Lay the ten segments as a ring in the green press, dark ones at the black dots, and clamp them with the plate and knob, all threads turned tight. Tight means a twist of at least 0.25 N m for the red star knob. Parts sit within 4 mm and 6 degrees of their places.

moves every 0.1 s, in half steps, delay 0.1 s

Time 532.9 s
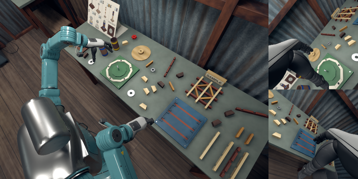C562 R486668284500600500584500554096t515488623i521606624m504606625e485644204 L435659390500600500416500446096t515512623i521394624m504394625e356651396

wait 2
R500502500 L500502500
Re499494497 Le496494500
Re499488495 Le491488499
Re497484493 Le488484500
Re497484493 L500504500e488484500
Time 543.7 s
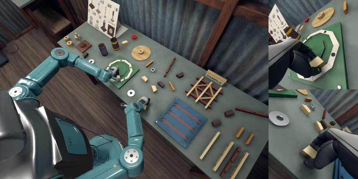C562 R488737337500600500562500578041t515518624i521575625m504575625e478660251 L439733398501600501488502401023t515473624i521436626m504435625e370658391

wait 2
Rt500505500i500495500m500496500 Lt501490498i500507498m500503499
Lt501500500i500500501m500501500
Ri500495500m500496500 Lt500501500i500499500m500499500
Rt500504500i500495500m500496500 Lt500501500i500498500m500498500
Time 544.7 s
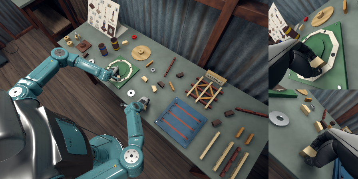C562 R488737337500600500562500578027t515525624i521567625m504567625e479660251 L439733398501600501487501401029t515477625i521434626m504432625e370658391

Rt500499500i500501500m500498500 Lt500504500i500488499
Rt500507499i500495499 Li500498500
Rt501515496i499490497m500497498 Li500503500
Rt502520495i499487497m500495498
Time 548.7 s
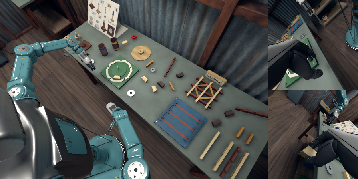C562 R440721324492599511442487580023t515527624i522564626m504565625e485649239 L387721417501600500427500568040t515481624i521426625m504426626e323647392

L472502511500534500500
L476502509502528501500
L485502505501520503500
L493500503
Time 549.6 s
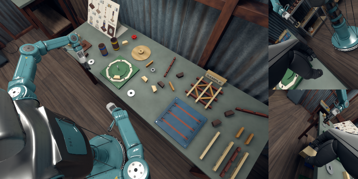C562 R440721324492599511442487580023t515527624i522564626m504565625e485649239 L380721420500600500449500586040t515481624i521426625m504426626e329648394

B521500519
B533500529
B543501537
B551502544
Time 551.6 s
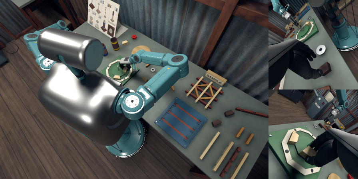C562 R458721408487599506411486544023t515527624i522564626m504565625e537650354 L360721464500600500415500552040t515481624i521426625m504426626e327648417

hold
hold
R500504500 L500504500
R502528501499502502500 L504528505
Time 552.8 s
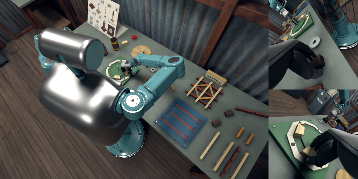C562 R458732408494600502411494546023t515527624i522564626m504565625e534655356 L361738466500600500415500552040t515481624i521426625m504426626e334656422

hold
hold
hold
Rt502514496i499490497m500496499 Lt500497500i500502500m500503500
Rt501505499i499497499m500499500 Lt500495500i500505500m500505500
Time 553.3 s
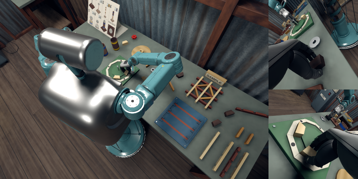C562 R458733408498600499411499546023t515527624i522564626m504565625e530651360 L361738466500600500415500552040t515481624i521426625m504426626e334656422

Rt500499500i500501500m500501500 Lt500495500m500505500
Rt500499500i500501500m500501500 Lt500495500i500505500m500506500
Rt500498500i501502500m500502500 Lt500496500i500505500m500506500
Rt500498500i500502500m500502500 Lt500495500i500505500m500506500
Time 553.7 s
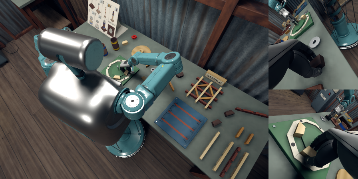C562 R458733408498600499411499546026t515525624i522566626m504567625e530651360 L361737466500600500415500552030t515476625i521431625m504432626e334655422

Rt500495500i500507500m500506500 Lt500500499i500505500m500501500
Rt500493500i500508500m500506500 Lt500497499i500501500m500502499
Rt500493500i500506500m500505500 Lt501489497i500505498m500504498
Rt500497500 Lt501482496i500508497m500506498
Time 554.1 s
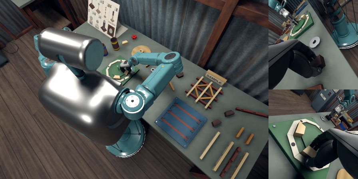C562 R458733408498600499411499546036t515521624i522572626m504572625e530652360 L361737466500600500415500552026t515476624i521435626m504435626e334655422

R500496500i499500500 L500496500t501480495i500511497m501507498
R503470499t500501500 L500470500t501482495
R510442499500502500500t500502500 L500440500i499511497m501508497
R544440494500510500500 L504416498m500508497
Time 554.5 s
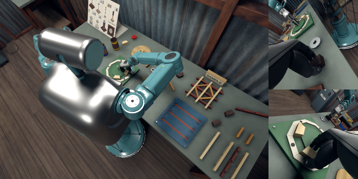C562 R458731408498600499411499546041t515518624i521574626m504574625e531650359 L361735466500600500415500552023t515473624i522435625m504435626e333654421

R582456489498518499500t500501500 L511404493500498500500
R606476487498524499500e557472436 L533406485499494502500
R612490486500524500500e553482432 L556418473499488502500
R612498486500524500500 L575438466501484503500
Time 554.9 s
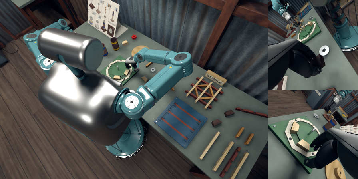C562 R473721406499600499417499556040t515519624i521574626m504574625e541643350 L364716464499600500414499550023t515473624i521435625m504435626e326647416

R612500486498524499500 L586454458501482503500
R612500486499524497500 L594468456498480503500
R612500486499524497500e530498432 L597478456498480503500e500488504
R612500486500524500500e525500436 L597484456499480502500
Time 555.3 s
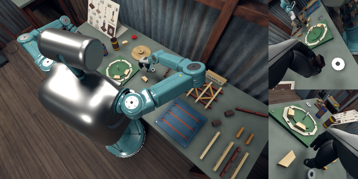C562 R497720403499600499428500570040t515519624i521574626m504574625e551643333 L382705456496600500408496539023t515473624i521435625m504435626e322644413

R613500487500524500500 L598490454499480502500
R612500486499524497500 L598496454499480502500
R612502486499524497500 L598498454501480503500
R610502487501524498500 L598500454501478503500
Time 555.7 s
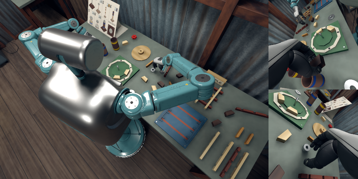C562 R524720400499600499444500583040t515519624i521574626m504574625e556644317 L405703446493600499403494523023t515473624i521435625m504435626e328642418

R612506486500524500500e506506464 L598500454501478503500e550486537
R610510487500524500500e504506474 L598500454501480503500e564482541
R606516487499522497500e501510482 L598500454501480503500e572482543
R592520488499520497500 L596504453501478503500e580486541
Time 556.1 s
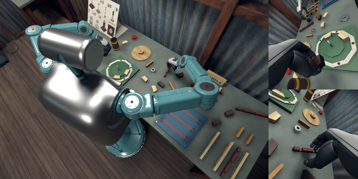C562 R545721398499600500457500590040t515519624i521574626m504574625e557645312 L424703437491600499401491510023t515473624i521435625m504435626e337640425

R571516491501516498500 L595508455501478503500e591490539
R538512495 L591526457501480503500e596500535
R513504498 L587544461501482503500e602512529
L575564466501484503500
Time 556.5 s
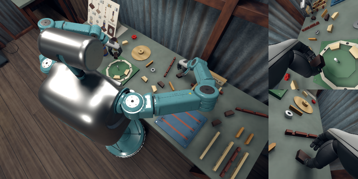C562 R560725396500600500468500595040t515519624i521574626m504574625e557648310 L444706428488599499401488495023t515473624i521435625m504435626e356638433

L563576470502486501500
L549570476500488500500
L535556484500492500500
L519532493
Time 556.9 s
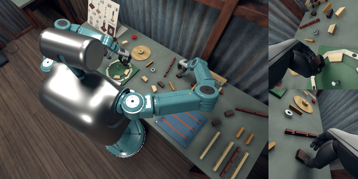C562 R560725396500600500468500595040t515519624i521574626m504574625e557648310 L458720421486599498402486485023t515473624i521435625m504435626e374646436

L505512499500498500500
L500502500
hold
R502506501 L500502500
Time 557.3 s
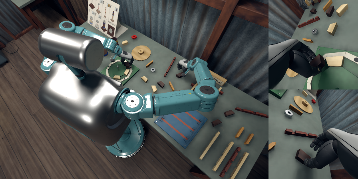C562 R560725396500600500467500595040t515519624i521574626m504574625e557648310 L461724420486599498402486483023t515473624i521435625m504435626e377649436

R501530503 L499516502501504498500
R500556504 L497530501502506497500
R501560503 L497534498
R502548501 L498530496
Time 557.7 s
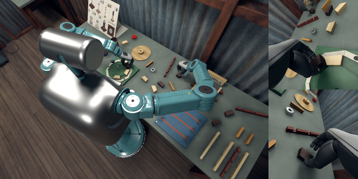C562 R560733396500600500467500595040t515519624i521574626m504574625e557653313 L460728420488599499402488486023t515473624i521435625m504435626e377652436

R500526500 L502520497500500496500
L503512499501500491500
L497508501503500483500
L494510499505500477500
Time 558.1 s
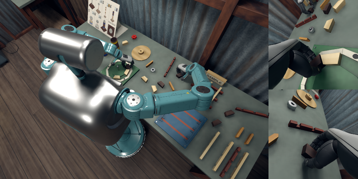C562 R560737396500600500468500595040t515519624i521574626m504574625e556655313 L461732420492600499401492486023t515473624i521435625m504435626e374656435

R500500500 L494506499503500483500
hold
L500502500
hold
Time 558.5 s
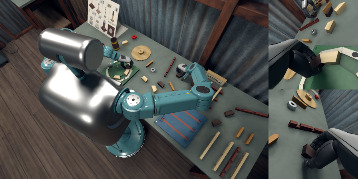C562 R560737396500600500468500595040t515519624i521574626m504574625e556655313 L460733419502600501401502486023t515473624i521435625m504435626e370659434

Rt500503500i500496500m500497500 Lt501487497i500508498m500505498
Rt500505500i500494500m500495500 Lt500496499i500503499m500502499
Rt500505500i500494500m500495500 Lt500501500i500499500m500499500
Rt500505500i500494500m500495500 Lt500501500i500499500m500499500
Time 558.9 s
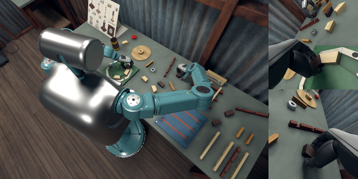C562 R560737396500600500468500595031t515523624i521569626m504570625e556655313 L460733419502600501401502486025t515474624i521434625m504434626e370659434

Rt500504500i500494500m500495500 Lt500502500i500498500m500498500
Rt500504500i500493500m500495500 Lt500503500i500498500m500498500
Rt500499500i500499500m500495500 Lt500506500i500494500m500493500
Rt500505499i500496499m500499500 Lt500509500i500494500m500493500
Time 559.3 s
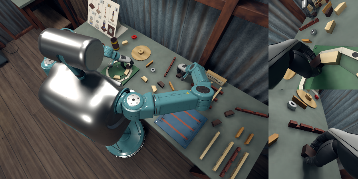C562 R560737396500600500468500595025t515525625i521565626m504566626e556655313 L460733419501600501401502486028t515475624i521432625m504432626e370659434

Rt501513497i500492497m500498499 Lt500509501i500495500
Rt502520495i500488496m500496498 Lt500508501
R500496500t502520494i499488495m500495497 L500498500
R500470500i499487496m500494498 L498476499e501480503
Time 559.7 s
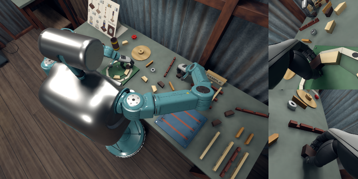C562 R560737396500600500468500595023t515526624i522564626m504565625e556655313 L460733419501600501401502486042t515483625i521426625m504426626e370659434

R498438499t502520494 L502450497t500502500e499464506
R485416491498494499500 L523440481500490500500t500497500e520476505
R465414481498486496500t501519495i499486496 L546448462500478500500t500495500e552496503
R438440467495476492500 L561468450500470500500e578514498
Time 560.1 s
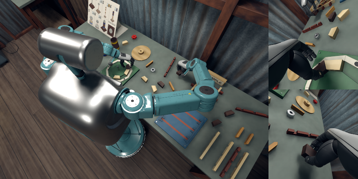C562 R558724395501600500465501593023t515527624i521564626m504565626e557649310 L463723417501600501402501481044t515484625i521426625m504426626e371655435

R415474455494468491500e501470471 L568488445500468500500e594526491
R406496450491464492500 L569498444500468500500
R408506451491464492500 L569504444499468502500
R418512458492468493500 L569510444497466501500
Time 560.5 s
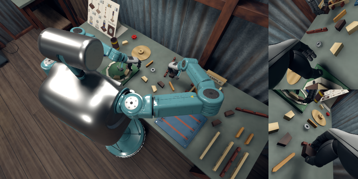C562 R541718385508600496444508583023t515527624i521564626m504565625e558642303 L478721405500600501409501459040t515481625i521426625m504426626e390659434

R438514467493476496500 L566516444500468500500e601530453
R466510482497486498500 L558518451500472500500
R488506493 L544518461500478500500
R498502499 L524510480
